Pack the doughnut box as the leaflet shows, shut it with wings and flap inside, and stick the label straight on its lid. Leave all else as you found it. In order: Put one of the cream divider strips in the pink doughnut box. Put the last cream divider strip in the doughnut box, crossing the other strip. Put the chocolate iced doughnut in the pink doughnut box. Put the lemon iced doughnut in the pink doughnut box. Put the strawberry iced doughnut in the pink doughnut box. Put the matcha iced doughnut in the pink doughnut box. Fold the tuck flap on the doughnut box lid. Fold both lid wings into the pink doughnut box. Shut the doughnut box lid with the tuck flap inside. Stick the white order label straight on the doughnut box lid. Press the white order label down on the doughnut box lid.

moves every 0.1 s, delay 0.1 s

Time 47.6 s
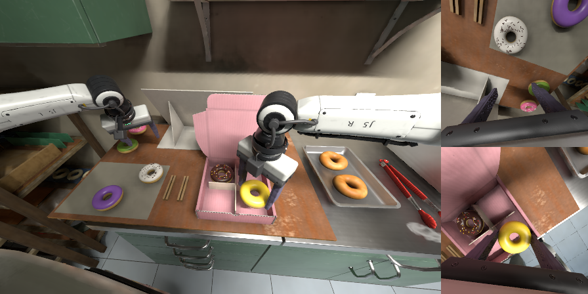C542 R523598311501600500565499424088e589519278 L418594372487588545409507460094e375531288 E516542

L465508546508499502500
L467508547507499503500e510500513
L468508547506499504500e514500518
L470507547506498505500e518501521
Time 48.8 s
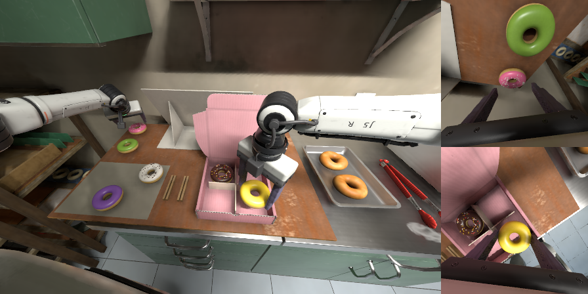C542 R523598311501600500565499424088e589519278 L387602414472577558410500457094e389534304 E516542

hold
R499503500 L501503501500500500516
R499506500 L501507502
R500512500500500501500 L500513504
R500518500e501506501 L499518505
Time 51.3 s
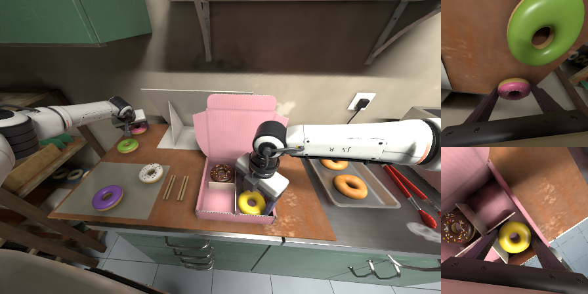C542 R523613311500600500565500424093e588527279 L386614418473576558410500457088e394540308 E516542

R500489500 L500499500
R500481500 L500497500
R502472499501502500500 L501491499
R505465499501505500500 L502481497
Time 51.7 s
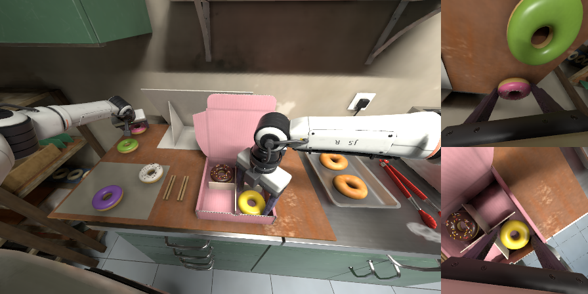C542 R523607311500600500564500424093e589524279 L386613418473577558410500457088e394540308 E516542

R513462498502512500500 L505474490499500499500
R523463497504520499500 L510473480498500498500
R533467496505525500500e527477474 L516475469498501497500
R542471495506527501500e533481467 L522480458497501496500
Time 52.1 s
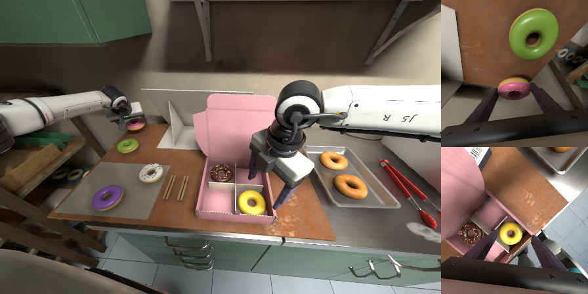C542 R530591310501600505546504411093e595516273 L390602412475578557409502458088e389535304 E516542

R547476494506527502500e536488463 L527484453496501495500
R549480494506526502500e536493460 L530486452495501495500
R550482494506526503500 L532488452495501495500
R550482494506526503500 L533489453495501496500
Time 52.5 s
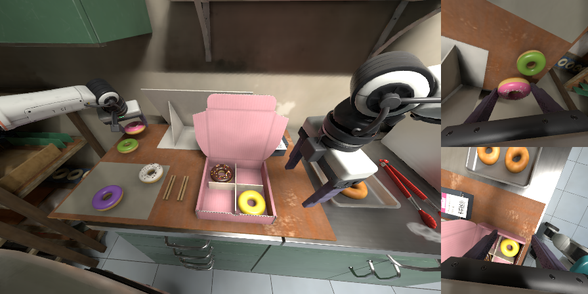C542 R548581308501599514511514402093e610510257 L400596394480582554409505459088e378532292 E516542

R548482494506525504500 L535490454494501496500
R545481495506524504500 L537492455494500496500
R536483496505519503500 L539493456494499497500
R523488497503513502500 L541494457493499497500e504492505
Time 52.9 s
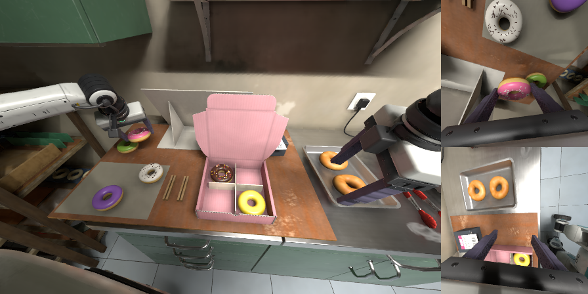C542 R571572305501597524469523408093e622512238 L417590372486587548409508459088e373531286 E516542

R513493499501508501500 L543495460493500496500
R506497500500504500500 L544497462494499497500
R503499500500502500500 L547498463494499497500
L549499465493498497500
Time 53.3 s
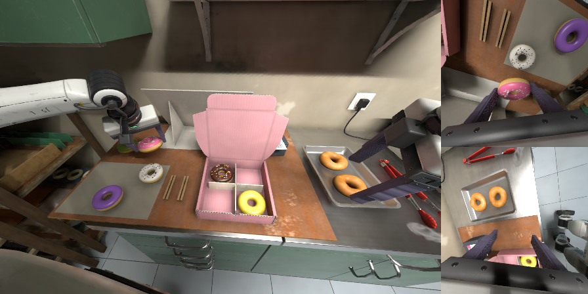C542 R576569304502597526459524412093e625513232 L435588354489591541410508457088e376528290 E516542

L550499468493498497500e527486527
L551500471494498497500e532485528
L553501474494497497500e537487529
L554502477494497497500e542490529
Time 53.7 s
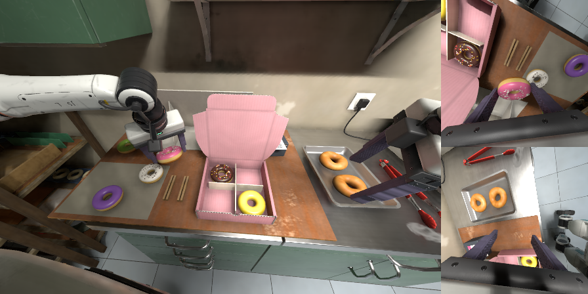C542 R577569304502597526458525412093e625513231 L457588341492594532412508454088e388523301 E516542

L555502481495497497500e546492527
L556503484495497496500e547493523
L557504488495496496500
L557504493496496496500
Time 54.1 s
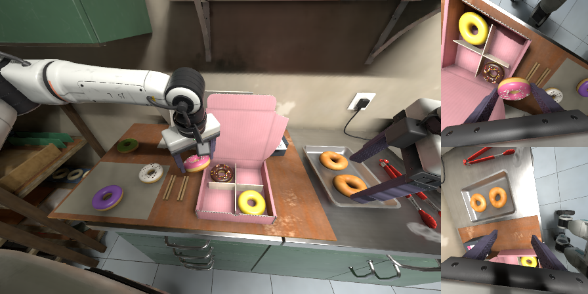C542 R576569304503597526458525412093e625513231 L478589333494597525414507449088e408519313 E516542

L557505496497496496500
L557504500497495495500
L556504503497495495500
L554505506498495496500
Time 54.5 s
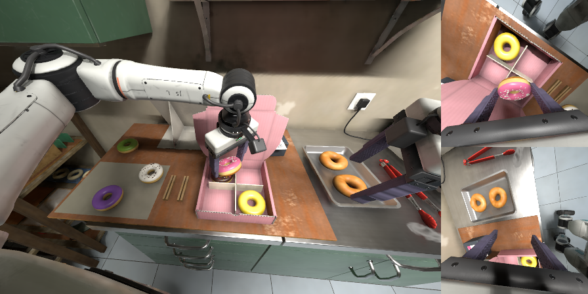C542 R576569304503597526458525412093e625513231 L507591331497598518420509441088e431520319 E516542

L544505507499496496500
L529503506500498497500
L516501504500499498500
L508500503
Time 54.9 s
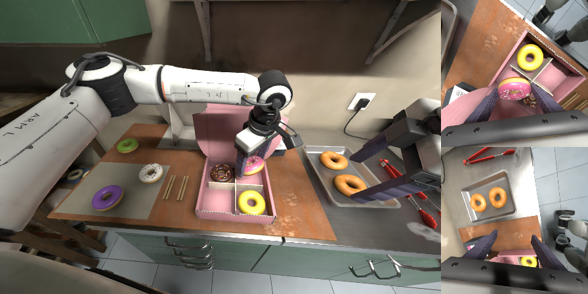C542 R576569304503597526458525412093e625513231 L523593333500599516423510437088e447522319 E516542

hold
L501500501501500499500
hold
hold
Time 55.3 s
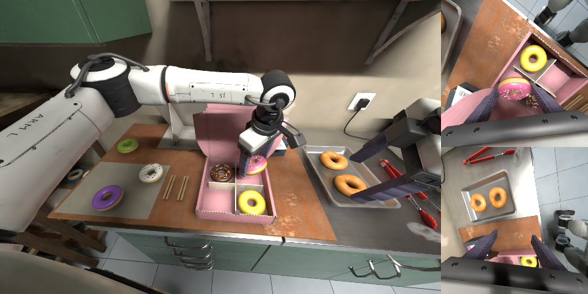C542 R576569304502597526458525412093e625513231 L525593334501599516424511437088e449523319 E516542

L499502502
L500505503
L500511504
L501516504
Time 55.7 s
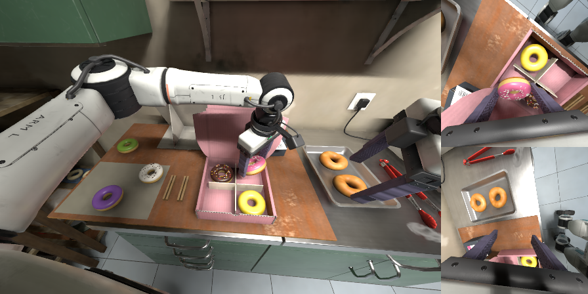C542 R576569304502597526458524412093e625513231 L525594335501599516423511437088e449523319 E516542

L501521504
L501523504
L500523504
L500521504
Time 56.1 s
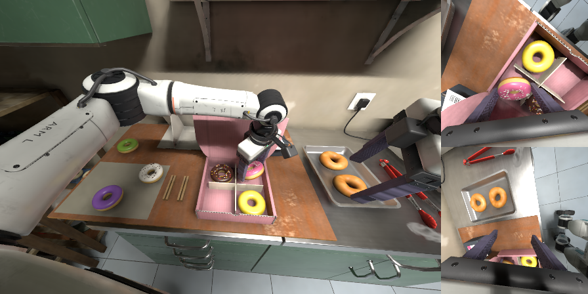C542 R576569304502597526458524412093e625513231 L525602336501599516424511437088e450528320 E516542

L500518503
L500514502
L500510502501499500497
L500506501
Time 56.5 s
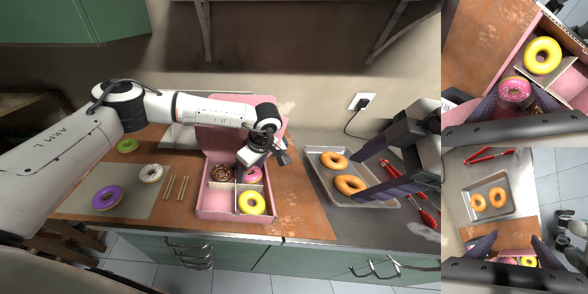C542 R576569304502597526458525412093e625513231 L525611338501599516424511437088e450532320 E516542

L500503500
hold
hold
hold
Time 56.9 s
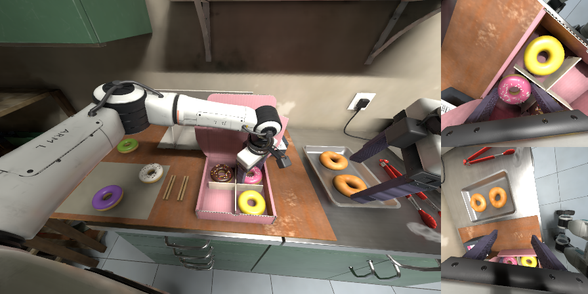C542 R576569304502597526458525412093e625513231 L525612338501599517424512436088e451533320 E516542

hold
L500500501499500500506
hold
hold
hold
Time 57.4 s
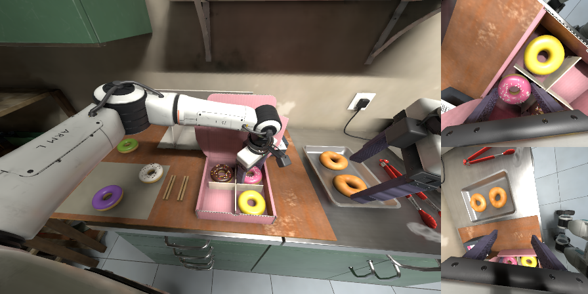C542 R576569304502597526458524412093e625513231 L525612338501599516424511436089e451533320 E516542

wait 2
L500499499
L500496499
L500489498
L500480497
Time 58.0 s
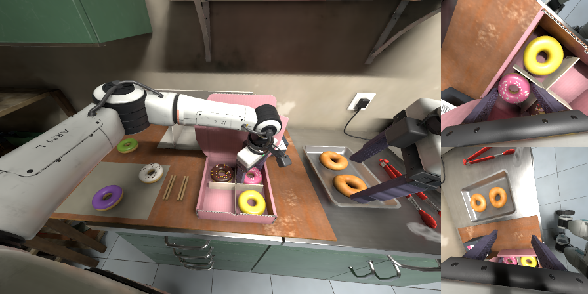C542 R576569304502597526458524412093e625513231 L525612338501599516424511436094e451533320 E516542

L496473495500501500500
L489470493
L478475491499502501500e478482500
L465482491498503501500
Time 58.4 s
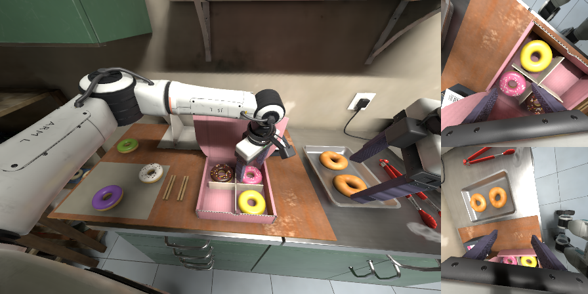C542 R576569304502597526458524412093e625513231 L523601336501599516423511437094e447527320 E516542

L454488493498504502500
L448492494498505503500
L445495496498504503500
L444497499499503502500
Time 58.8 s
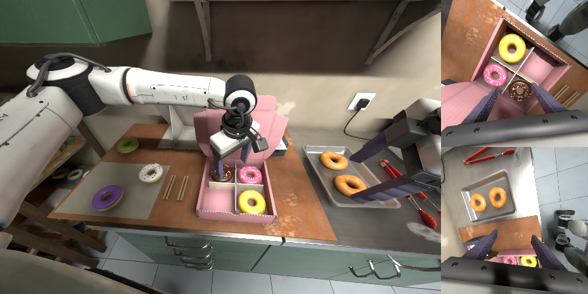C542 R576569304502597526458524412093e625513231 L504594333500599515419509441094e429523320 E516542

L444497503500503503500
L445498507500503503500
R500500500 L445500510500502503500e455502480
L445502512500501503500e459502478
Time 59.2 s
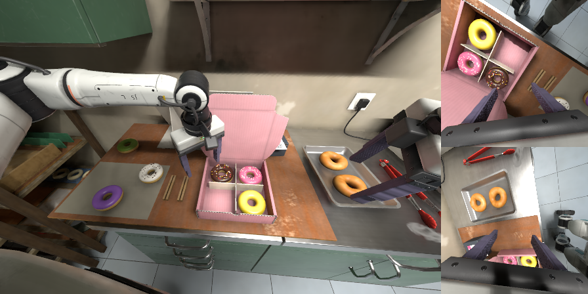C542 R576569304502597526458524412093e625513231 L480593334498599515416507445094e407523314 E516542

L447502514501500503500
L447502516
L448503519502500502500
L449504522502499502500
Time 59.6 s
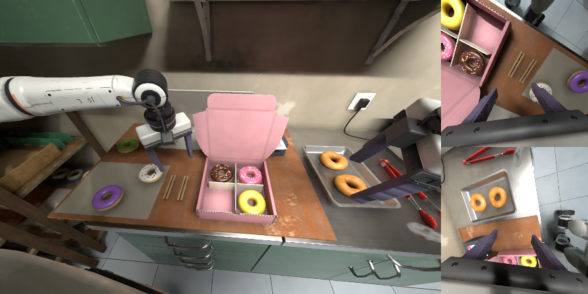C542 R576569304502597526458524412093e625513231 L457593340496599516416505446094e389526303 E516542

L450504524502499503500
L451504525501498503500
L452505526501498502500
L453506528502498502500e490503488
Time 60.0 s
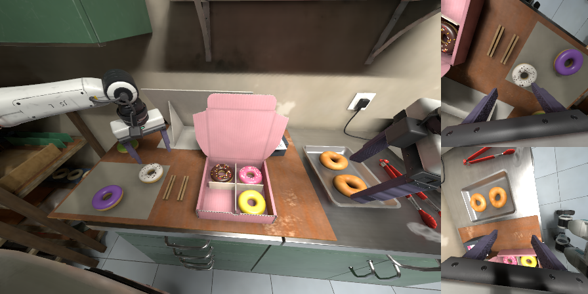C542 R576569304502597526458524412093e625513231 L437595349493598518416504446094e379530294 E516542

L454506530502497502500e494499492
L455505531501496501500e497501496
L456505532500497501500e502502503
L457506533500497501500
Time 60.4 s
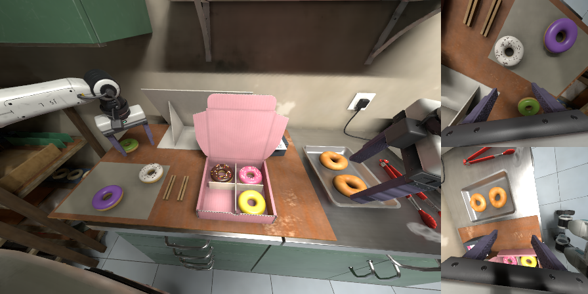C542 R576569304502597526458525412093e625513231 L417598361490598519418503442094e376531290 E516542

L460506534500496501500
L462505532499496502500
L470504527499497502500
L481503519500498501500
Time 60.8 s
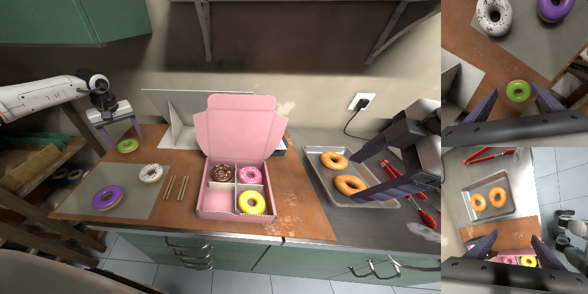C542 R576569304502597526458525412093e625513231 L396601377488598516422501438094e380531295 E516542

L490501511
L496500506501499501500
L499500503
hold
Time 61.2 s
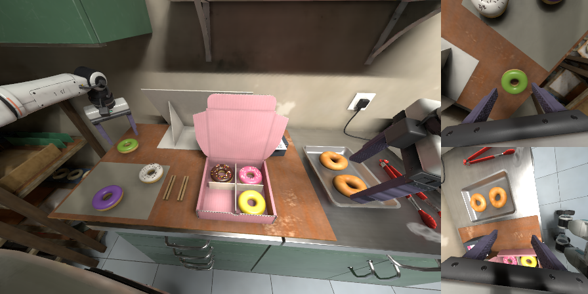C542 R576569304502597526458525412093e625513231 L390601383487598515423500436094e384532299 E516542

L500500500500500500500
hold
hold
L500503500500500500516
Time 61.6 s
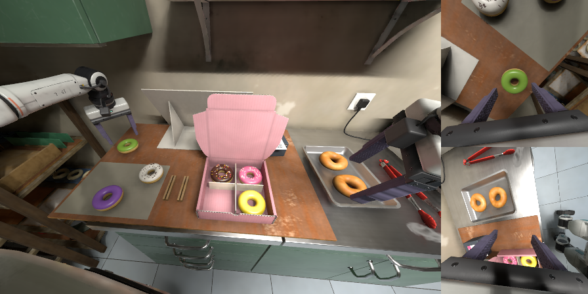C542 R576569304502597526458524412093e625513231 L390602383487598515423500436094e384532299 E516542

L500507499
L500514498
L500519498501499500500
L499521499
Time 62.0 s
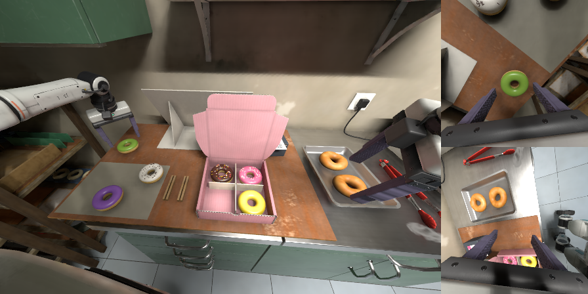C542 R576569304502597526458524412093e625513231 L390605383487598515423500436101e383533299 E516542

L499520501
L500515502
L500510501
L499505500
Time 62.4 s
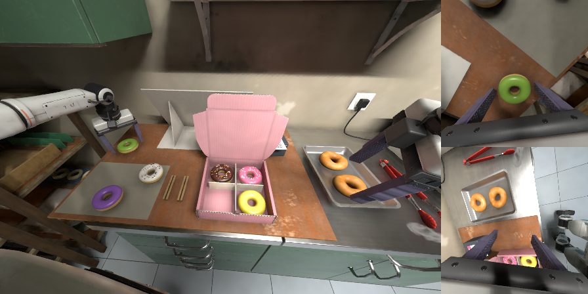C542 R576569304502597526458524412093e625513231 L389613383487598516424500435110e384536299 E516542

hold
L500500500
hold
hold
hold
L500500500500500500476
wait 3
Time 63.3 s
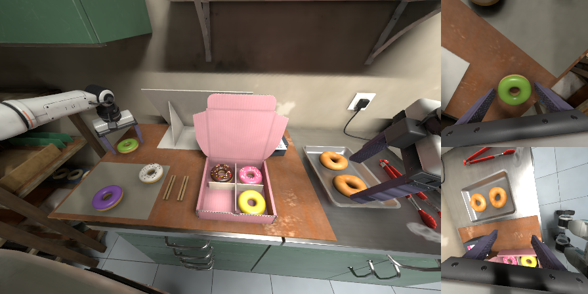C542 R576569304502597526458524412093e625513231 L389614383487598516424500435110e384536299 E516542

hold
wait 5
L500499500
L500498500
L500492500
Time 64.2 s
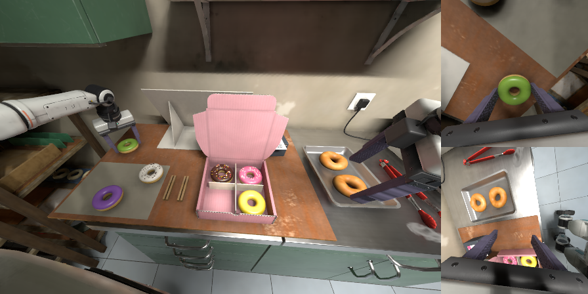C542 R576569304502597526458524412093e625513231 L389614383487598516424500435088e384536299 E516542

L501484499
L506478495
L515476489501500500500
L526478482
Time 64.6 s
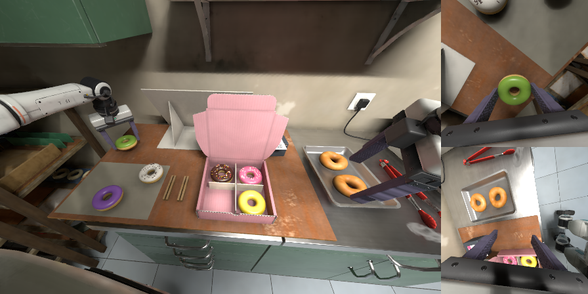C542 R576569304502597526458524412093e625513231 L391607381487598516424500435088e383534298 E516542

L535483475502501499500e488491485
L541487471e489494486
L544488469501500499500e494496492
L545487470500500499500
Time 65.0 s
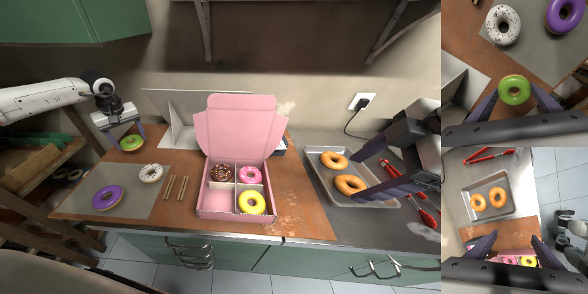C542 R576569304502597526458524412093e625513232 L407599370487597520423503436088e378531292 E516542

L546487470
L546487470
L546488470499500498500
L547488471498501498500
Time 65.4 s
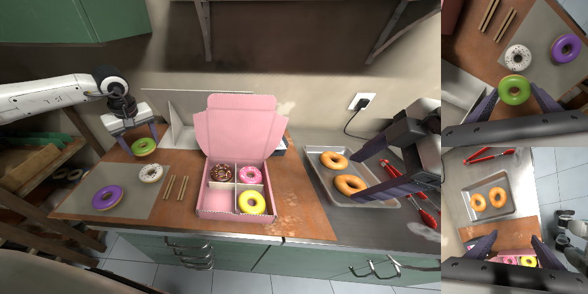C542 R576569304502597526458524412093e625513231 L424594358488597520423504436088e378529293 E516542

L548488471
L548489471498500499500
L547490470497500498500e521487518
L547492471497500498500
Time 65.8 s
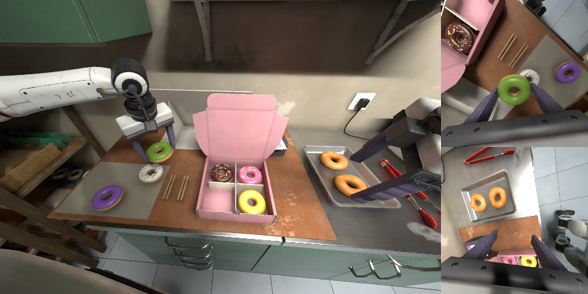C542 R576569304502597526458524412093e625513231 L447588344490598519423504436088e385526299 E516542

L548494471496500498500
L548496470496500498500
L548498470496500497500
L548503470495500497500e535494518
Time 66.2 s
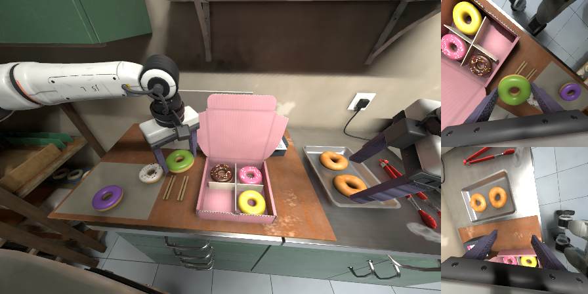C542 R576570304502597526458524412093e625513231 L465586332492599514423503436088e397521308 E516542

L548508471494500497500e537496517
L545513473494500496500e535501514
Re500498498 L541518474494500496500
L532518479494500496500
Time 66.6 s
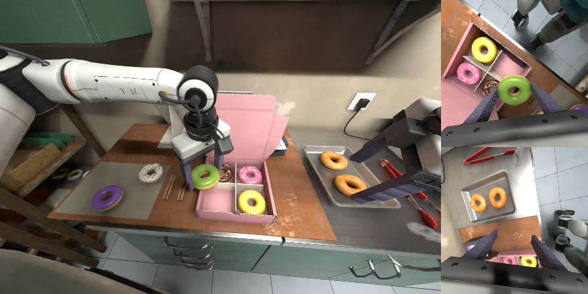C542 R576569304502597526458524412093e625513231 L486589320496600507424501435088e414520315 E516542

L520515486496500497500
L510509493498500498500
L505504497499500498500
hold
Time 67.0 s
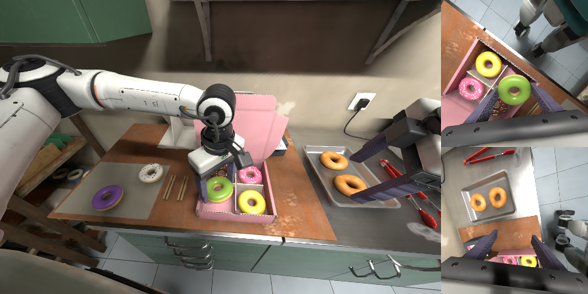C542 R576569304502597526458524412093e625512231 L496596313499600500424499435088e422523318 E516542

L501501500
hold
hold
hold
L500503501
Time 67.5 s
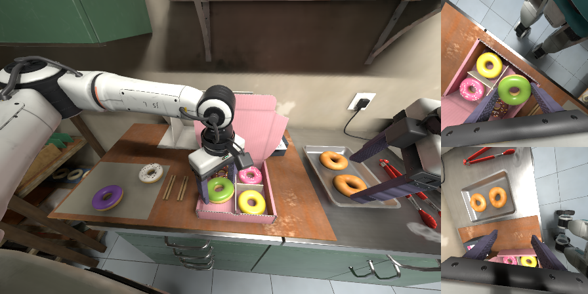C542 R576569304502597526458524412093e625512231 L496596313500600500424500435088e422524318 E516542

L500507501
L500513501
L500519500
L500523500
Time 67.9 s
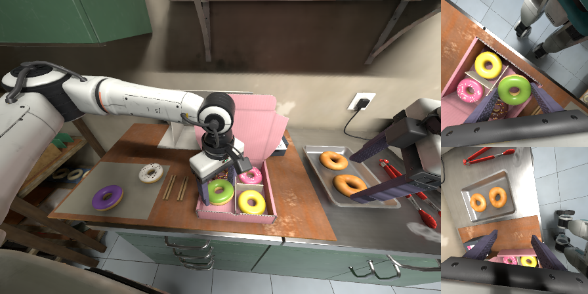C542 R576569304502597526458524412093e625512231 L497600313500600500424500435088e422525319 E516542

L500524500
L500521500
L500517500500500500500
L500511500
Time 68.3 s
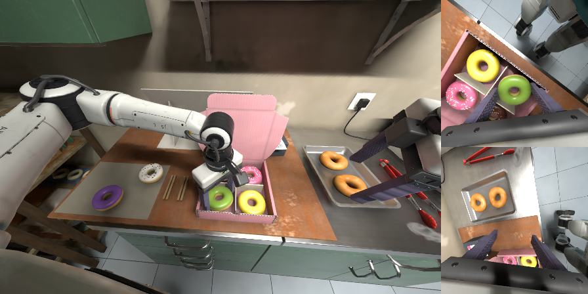C542 R576569304502597526458524412093e625512231 L497610313500600500424500435088e422530319 E516542

L500506500
L500503500
hold
hold
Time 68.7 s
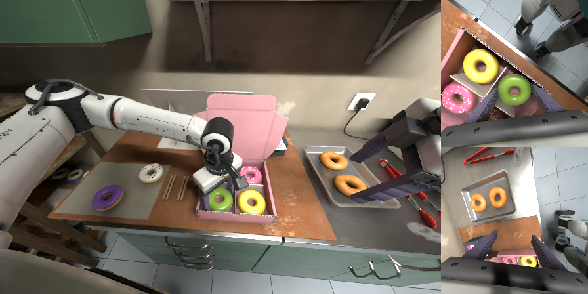C542 R576569304502597526458525412093e625512231 L497613313500600500424500435088e423532320 E516542

hold
R498499503500503504460 L500501500500500500505
R495498506500508508460
R492497510498515513460
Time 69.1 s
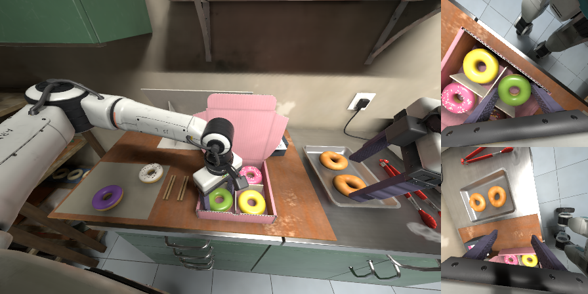C542 R576569305499597526454523414093e625513231 L497613313500600500424500435088e423532320 E516542

R489496513497521518500 L500500500
R487494515495524522500 L500496500
R487492516494525523460 L500491500
R486489518492525523500 L500481500
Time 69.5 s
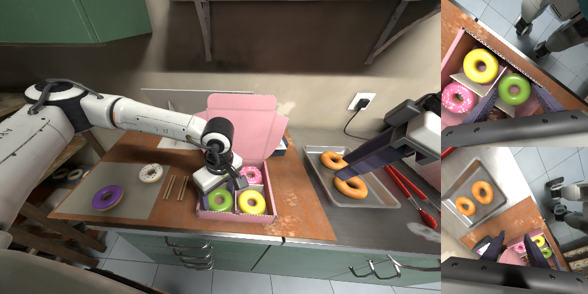C542 R572567310483596523429505429053e625514233 L497612313500600500424500435093e423532320 E516542

R486488518491525524500e498501506 L499471501500499500500
R486488517489524523500 L494464504499495499500
R486487517487523523500 L488461506499489497500e479481492
R486486518485522523500 L477462511498483495500e464483486
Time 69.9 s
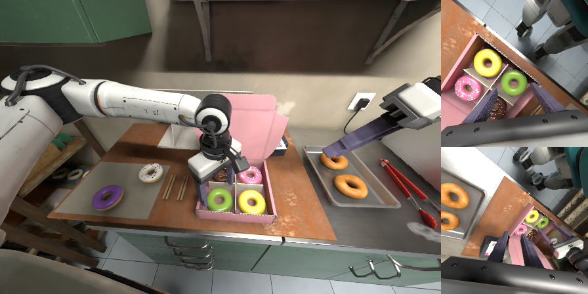C542 R565561318455587520413463467030e624515236 L495598314502600499427501431093e420527319 E516542

R487485517484521522500 L467466516497478495500
R486485517483520522500 L461472520496477494500
R486485518481520522500 L459476524496477494500
R487485518479518522500 L459479528496478494500
